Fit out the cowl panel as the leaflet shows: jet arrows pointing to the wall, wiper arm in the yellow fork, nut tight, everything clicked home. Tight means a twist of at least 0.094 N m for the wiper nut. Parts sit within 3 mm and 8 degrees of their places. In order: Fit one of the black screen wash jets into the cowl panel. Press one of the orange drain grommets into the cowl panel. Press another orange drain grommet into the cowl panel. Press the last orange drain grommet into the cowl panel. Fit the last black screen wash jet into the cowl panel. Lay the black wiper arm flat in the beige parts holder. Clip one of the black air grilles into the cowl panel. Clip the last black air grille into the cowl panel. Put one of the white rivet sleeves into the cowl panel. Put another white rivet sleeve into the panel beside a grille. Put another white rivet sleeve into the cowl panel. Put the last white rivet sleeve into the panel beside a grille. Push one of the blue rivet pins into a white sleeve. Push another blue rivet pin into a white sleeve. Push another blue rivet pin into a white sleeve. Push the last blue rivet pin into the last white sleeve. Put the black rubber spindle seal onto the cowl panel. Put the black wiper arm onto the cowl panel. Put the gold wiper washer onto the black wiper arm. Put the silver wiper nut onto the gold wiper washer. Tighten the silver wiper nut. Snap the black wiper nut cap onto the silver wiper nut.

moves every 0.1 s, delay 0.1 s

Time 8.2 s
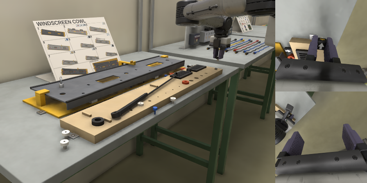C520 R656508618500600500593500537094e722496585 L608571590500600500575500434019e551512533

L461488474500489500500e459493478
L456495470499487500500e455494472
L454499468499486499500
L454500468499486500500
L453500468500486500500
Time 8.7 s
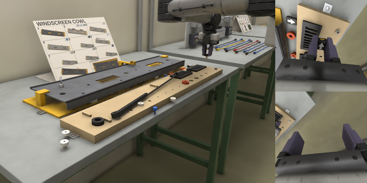C520 R656508617500600500593500537094e722496585 L586568575500600500588500452019e528510518

L453500469500486500500
L453500468499487500500
L454500469499487500500e469494458
L454500469500486500500
L454499469500486500500
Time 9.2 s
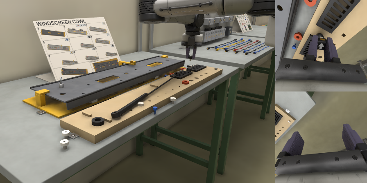C520 R656508617500600500593500537094e722496585 L564567560500600500596500473019e513509501

L454500468499486500500
R500500500 L454499468499486500500
L453499469500486500500
L453499469500487500500e486491453
L454500468500487500500
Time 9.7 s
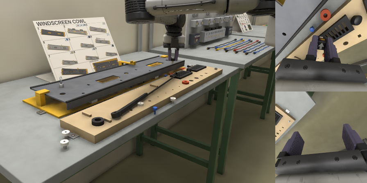C520 R656508617500600500593500537094e722496585 L537567542500600500600500500019e500506470

L454500469500486501500
L454500469500486500500
L454499469500486500500
L454499468499486500500
L454499468499486500500
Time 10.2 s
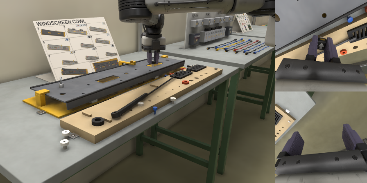C520 R656508617500600500593500537094e722496585 L515567527500600500597500523019e498503451

L453499469500487500500
L454499469500487501500
L454499469500486501500
L454500469500486500500
L453500468500486500500
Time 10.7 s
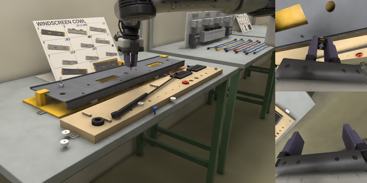C520 R656508617500600500593500537094e722496585 L489566509500600500587500549019e499500431

L453499468500486501500
L454499469500486501500
L454499469500487500500
L455500470500487500500
L458501472500487500500
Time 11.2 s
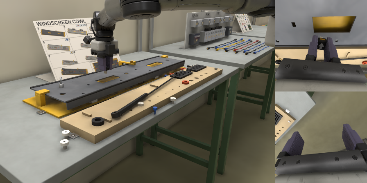C520 R656508617500600500593500537094e722496585 L464566493500600500573499568019e501499423

L467504477500488501500
L476505483500490501500
L487504491
L495502497499498500500
hold
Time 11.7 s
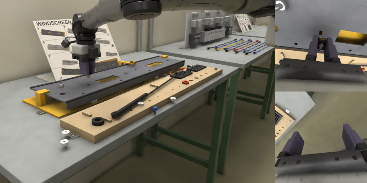C520 R656508617500600500593500537094e722496585 L453568485500600500563500578019e501499423

hold
L502511500
L502521500
L502521500
L501514500501500500500
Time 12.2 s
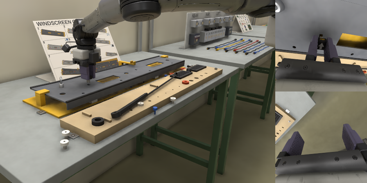C520 R656508617500600500593500537094e722496585 L454574485500600499562500578019e501500425

L500509500
L500509500
L500509500
L500508500
L501506500
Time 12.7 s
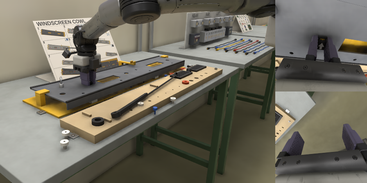C520 R656508617500600500593500537094e722496585 L454578485500600500562500578019e501501426

hold
hold
L501502501
L501499501
hold
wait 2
